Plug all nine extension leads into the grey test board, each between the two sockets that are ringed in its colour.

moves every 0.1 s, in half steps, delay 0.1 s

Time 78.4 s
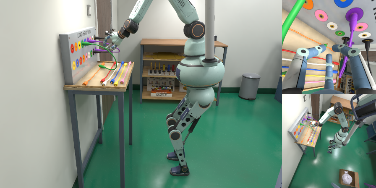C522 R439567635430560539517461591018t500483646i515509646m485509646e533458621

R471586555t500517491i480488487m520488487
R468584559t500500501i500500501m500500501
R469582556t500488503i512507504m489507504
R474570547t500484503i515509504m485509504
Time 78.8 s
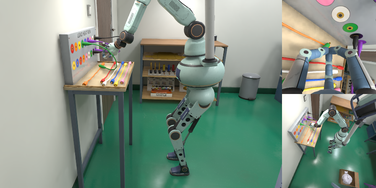C522 R434584645432561540517460590000t500492643i506503642m494503642e519472625

R480552536
R490526519
hold
R500500500i501501500
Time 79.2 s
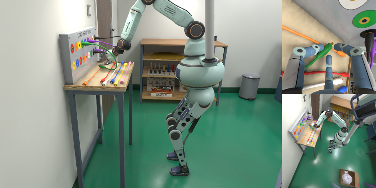C522 R429597655432561540517460590030t500476646i520511647m480511646e512482629

hold
hold
hold
R495512513503496503500
R489524526505494507500
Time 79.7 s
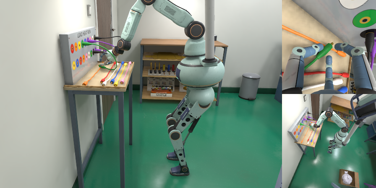C522 R428598655431561540517460590033t500476646i521512647m479512647e511482629

R491526521504496505500
R496524510
R499522503
R500520500
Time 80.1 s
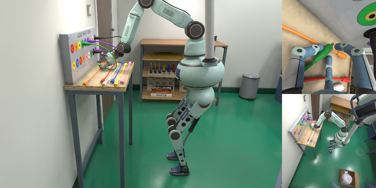C522 R427603659429558540516458589033t500475646i521512647m479512647e508487632

R500512500
hold
Rt500498501
hold
Rt500503501i496497500m503497500
R501510502t500508501
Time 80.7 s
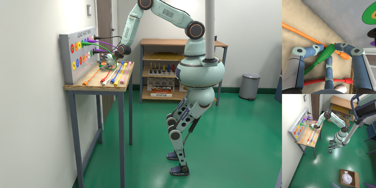C522 R427605659428557539516458589032t500477646i521512647m479513646e507489632

R501512502t500503501i495497500m504497500
R501514502t500497500i500500499m503497500
R501514502t500502499i495497498m502498499
Rt500508497i487492494m509493495
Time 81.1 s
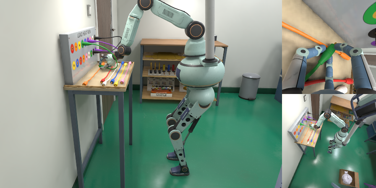C522 R426605659428557540516458589025t500482646i520512648m483511646e507490632

Rt500513495i480488490m515490491
Rt500514494i477487488m517488490
R503508501i478487488
R503492501m515488491
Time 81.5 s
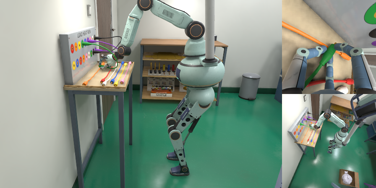C522 R426606659428557540516458589021t500485645i520512647m486511645e507490632

R503472501
R500458500t500510496i480489490m512490493
R500458500t500508497i484491493m510492495
R500474500i484491492
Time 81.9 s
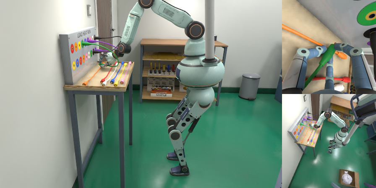C522 R427601659428557540516458589021t500485645i520511647m486511645e509486632

Rt500509496
R500500500
hold
R498494496t500511494i482490490m513491492
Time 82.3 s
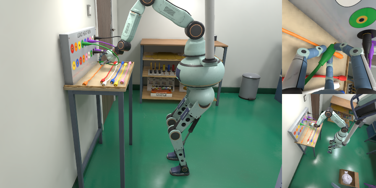C522 R427598659428558540516458589022t500484646i520511647m485511646e511483632

R494472479t500516492i475486486m519487488
R490446459t500517491i475486485m520487487
R486426445i474486485
R484420440m520487487
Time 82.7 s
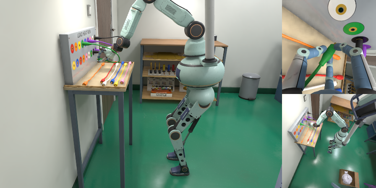C522 R425589653428557540516458589021t500485645i520511647m486511645e513479629

R481418438t500517491i473485484m521486486
R484420444498498501500t500519489i470483480m524484483
R485412452498494505500t500522487i467482477m527482480
R490404459494486511500t500523486i466481476m528482479
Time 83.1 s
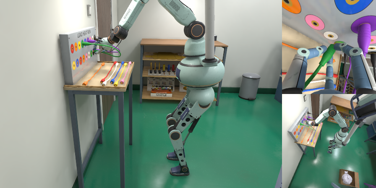C522 R421571640427557538515459590020t500486645i520510647m486511645e521469623

R496398474487476516500i466482476
R501396493482470520500
R512416513479474522500
R518434523474478521500
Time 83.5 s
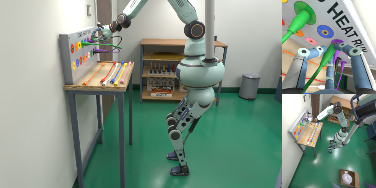C522 R420549635415549519503469595020t500486644i520510647m487512645e533458625

R521456535473480518500
R526472552467482515500
R528488564464482512500
R530510585461482510500
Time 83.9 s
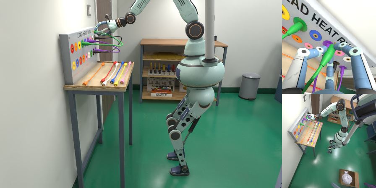C522 R425540644408539498493490599020t500486644i520510647m487512645e542452634

R529532598460482503500i465483475m526480479
R518548588466484496500
R508560568474486495500
R491580536485492495500
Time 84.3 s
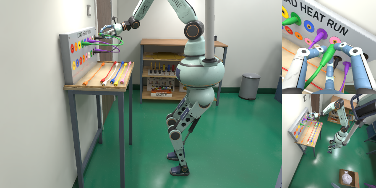C522 R430546661409534479482514597020t500486644i520510647m487511645e537457648

R478596509492496497500t500517491i470487482m520484486
R469600493t500515492i473488484m518485488
R468600485t500517490i470487481m521483485
R472586485t500520488i467485478m524482482
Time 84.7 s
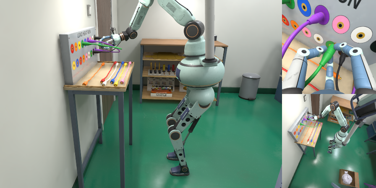C522 R425568665410535472479522595020t500486645i520511647m486511645e525471657

R479568487t500522486i465483475m527480479
R488538492t500522487
R497512497t500519489i467485479m524482483
Rt500514492i473488484m518485488
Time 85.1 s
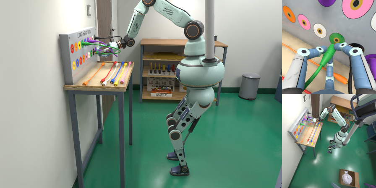C522 R421580663410534472479522595020t500486644i520511647m486511645e517483658

hold
hold
R493500499500492489500t500515492
R489502500498486479500
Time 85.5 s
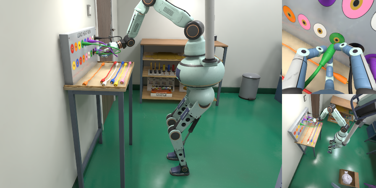C522 R422580663411536471478522595020t500486644i520511647m486511645e517483658

R493500503500492485500t500517491i471488483m520485487
Rt500515492i473489484m518486488
hold
hold
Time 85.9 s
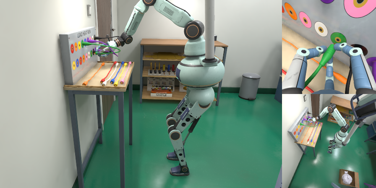C522 R420581663416543467475524594020t500486644i519511647m486511645e517482659

R489498500
R478496500
R480498499
R487500499
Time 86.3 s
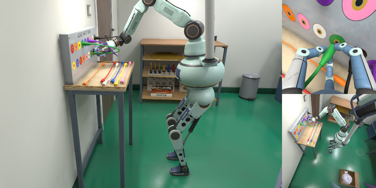C522 R418580663416543467475524594020t500486644i519511647m486511645e517483659

R491502499
R491506499
R489504500
R487500501
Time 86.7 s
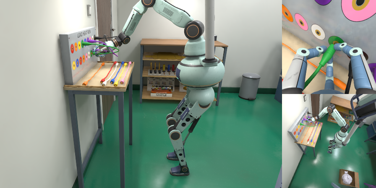C522 R415581663416543467475524594020t500486644i519511647m486511645e516484658

R487500501t500517491i472488483m520485486
R487500499t500519490i470486481m524484484
Rt500521488i467484478m526482482
R491502499t500522487i466483476m528482480
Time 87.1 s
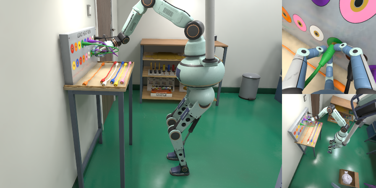C522 R414581663416543467476524594020t500486645i519511647m485510645e515485658

R491502499
hold
R490502497
R484502498
R478504498
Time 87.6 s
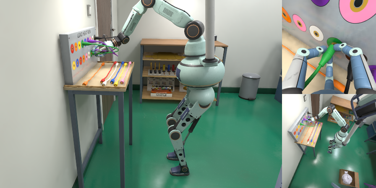C522 R414580663416543467476524594020t500486644i518511647m485510645e515485658

R478504498
R475504497500498500500
R472506496i468482477
R472506496
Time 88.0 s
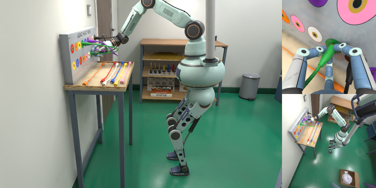C522 R412581663416543467475524594019t500486644i518510646m485509644e514487658

R478504494
hold
hold
R492502497t500512494i483491491m516491492
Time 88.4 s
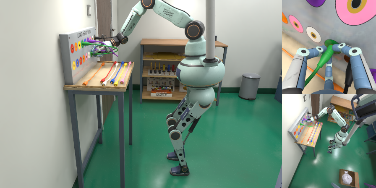C522 R411581663416543467476524594018t500485645i517508645m484509645e514487658

R504500498500498500500t500501500i500500501m501500500
R508500499t500498500i502501500m498501500
R509500501t500496500i503501499m497501500
R510496504t500491500i505503499m494502500
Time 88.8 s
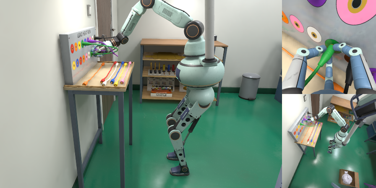C522 R412581663416543467475524594023t500484645i519510647m482511645e514486659

R513492510t500489501i505504500m493503501
R519486516t500492501i503503501m495503501
R525480520m499501501
R531466518
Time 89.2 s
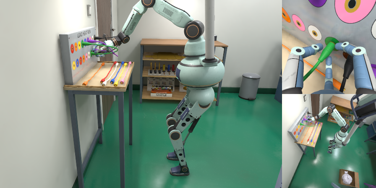C522 R415579665416543467475524594038t500474646i524513646m476513646e516484660

R536454514
R536430503
R535408490
R537410474502498499500
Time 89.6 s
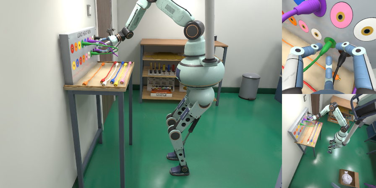C522 R422568668416543467475524594038t500473646i524513647m477513647e523474659

R537420459504496498500
R540426438508492499500
R541434421510488498500
R540446406512484497500
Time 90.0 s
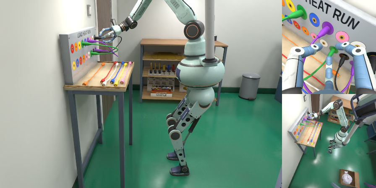C522 R431550659417544466473521594038t500473646i524513647m477513647e536459651

R537458399513482499500
R531470397514482498500
R529480391514480498500
R526492388515478500500
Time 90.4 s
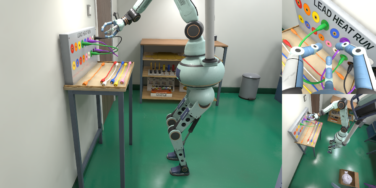C522 R439540637422549461462512592038t500473646i524513647m477513647e547449640

R519504387518474501500
R511520390518472501500
R504534393519470503500
R495548398519466505500
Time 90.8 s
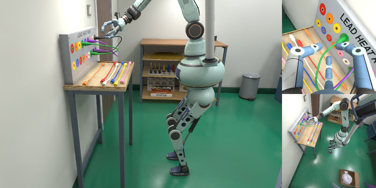C522 R443541613429554454446500584038t500473646i524513647m477513647e550447632

R488560406519464505500
R481574415518464508500
R474584426516462508500
R470588437515462509500
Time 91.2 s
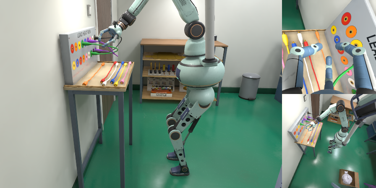C522 R441554591440559446426485566038t500473646i524513647m477513647e539454627

R467592440513462512500
R467594446513462512500
R466594449513462512500
R464594454512464513500
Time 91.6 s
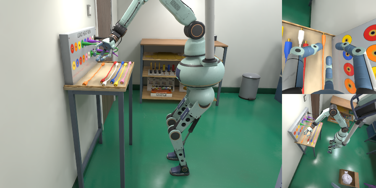C522 R434575577453561437412473539038t500473646i524513647m477513647e521470623

R466588460510466513500
R475566469506474510500
R484542481503484507500
R493520492502494504500
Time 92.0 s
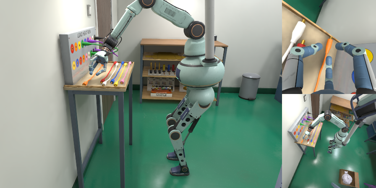C522 R428593568464563431408463514038t500473646i524513647m477513647e508488619

hold
hold
R500500500500500500500
hold
R497500499
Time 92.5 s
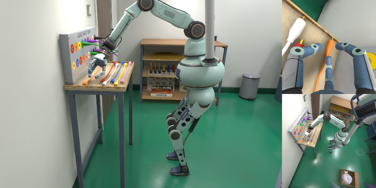C522 R427596567466563430408462511038t500473646i524513647m477513647e507491618

R484506487
R468516474
R459520469
R459522469502502499500
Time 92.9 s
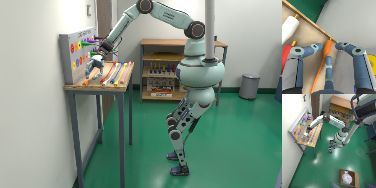C522 R422598564466563430408462511038t500473646i524513647m477513647e505495617

R469522476
R481524486
R491524495
R497520499
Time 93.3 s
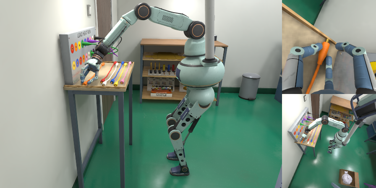C522 R416603559465564431408462511038t500473646i524513647m477513647e502504614

R500514500
Rt500499501m499500500
hold
Rm498500500
Rt500503501i495497500m504496500
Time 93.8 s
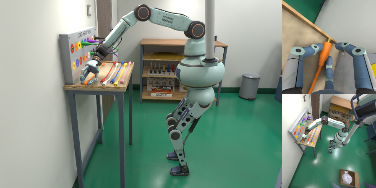C522 R417605559465563431408462511037t500474646i524513647m478514646e502506614

R498508501t500510501i490494500m509494500
R498510501
R498510501t500504498i493496497m505496497
R497512499t500506495i490494493m512491492
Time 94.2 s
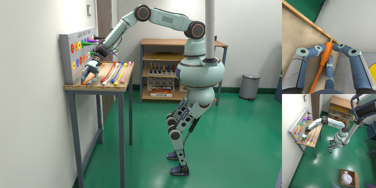C522 R417605559465563431408462511023t500482647i515509647m482513648e502507614

R497512499t500510493i486492490m517487488
R498506501i487494492m515487490
R501486502m514488492
R500464504
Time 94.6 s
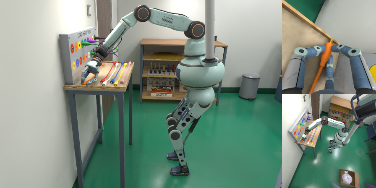C522 R416605559465563431408462511019t500482645i513507644m484512645e502507614

R500448506t500508497i494497497m511490494
R502450510t500507497i499500500m508491495
R500468506
R501488502i500500501
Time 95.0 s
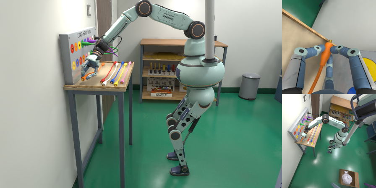C522 R416595561465563431408462511018t500481645i510506642m484511645e504500615

hold
hold
hold
hold
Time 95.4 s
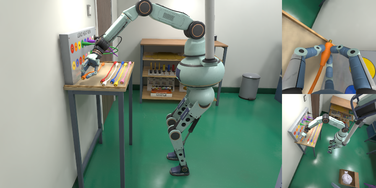C522 R417595561465564431408462511018t500481645i511506643m484511645e504499615

R502474504493516499500t500510495i497498498m510489493
R503450507486534497500t500515492i491494494m516485489
R505436511484542498500t500517491i489493493m519484487
R503438514484544498500t500516492i491494494m517485488
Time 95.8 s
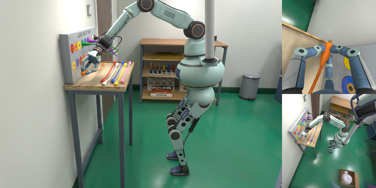C522 R416588562455559434411464529017t500481645i510506642m484510645e507492615

R503440514484544498500i492495495
R503442514484544498500
R505444517484546498500t500518490i490494494m520483486
R508450519484546498500t500521488i487492491m523481483
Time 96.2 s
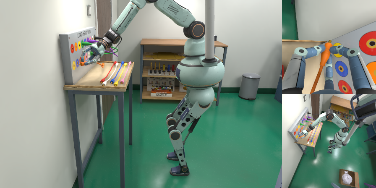C522 R417574565435553445426471560016t500481645i509505642m484510645e515479614

R508454520483546496500t500523486i484490489m525480480
R509458522483544496500
R511460526484546498500i486491490m525479480
R513462527484548498500
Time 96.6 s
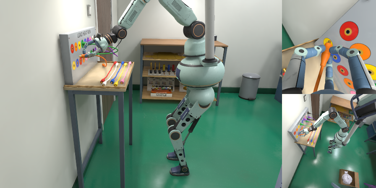C522 R419564571421548463450482585015t500482644i508504642m484510645e523469612

R515468526486546497500
R518470527485546495500
R518472527485546495500i487492491m525479479
R511478528486544497500
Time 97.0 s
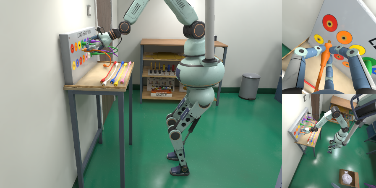C522 R422557577413548486481493598015t500482644i508504642m484510645e530463609

R491484521488536498500
R472490511494522500500t499523486i488492492m525478479
R477496507497510499500t499521488i491494495m522479482
Rt499516491i498497499m516482487
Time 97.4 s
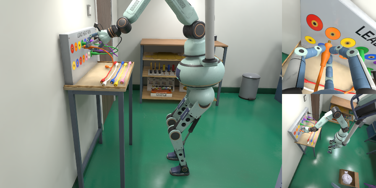C522 R420554581412548502502500600015t500482644i508504642m484510645e531462607

R500498500t499517491
Rt499517491
Rt499517491i497498499
hold
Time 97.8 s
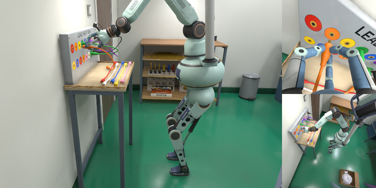C522 R419554581413549502503500600016t500482644i509504642m484510645e531463607

R492500501500502500500
R481498501498502496500t499518491i498498499m517481486
R475498502500502494500
R477498501
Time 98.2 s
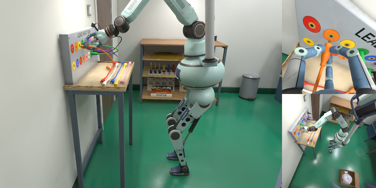C522 R417554581413550503504501600016t500481645i509505642m484510645e530464607

R482500499
R488500498499500498500
R492500501t499518490i499499500m517480486
R493504503
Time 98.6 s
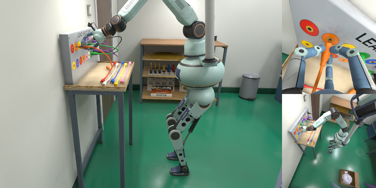C522 R413554581414551503504501600016t500481645i509505642m484510645e528465607

R490504502
R487502501
R489502500t499519489i500499500m517480485
R489500500
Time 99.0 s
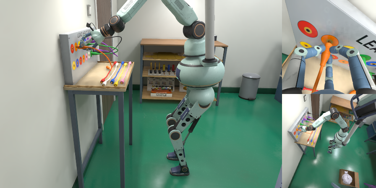C522 R411554582414551503504501600016t500481645i509505643m484510645e527467606

R489500500t499521488i498497499m520479483
Rt499523486i494495497m523477480
Rt499525484i492493495m526476476
Rt499525484
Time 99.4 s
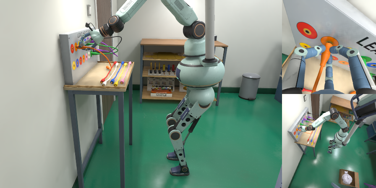C522 R410555582414551503504501600015t500482644i509505642m484510645e526467606

Rt499524485
R494502500t499523487i492494496
R486502502t499523487i493494496
R481504501t499523486
